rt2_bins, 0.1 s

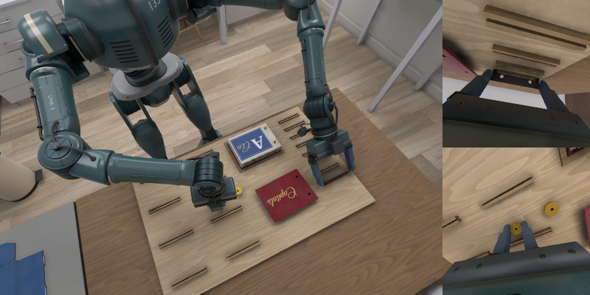R 547 -78 23, 0 -1 -100, 41 91 -1, 24. L 686 255 30, 70 -13 -70, 18 98 0, 99. Base. Camera 750 -141 700, -45 23 -86, 58 81 -8

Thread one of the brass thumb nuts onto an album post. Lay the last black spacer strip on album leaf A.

0 128 127 137 128 128 128 214 128 128 137 128 128 128 39 128 128 128
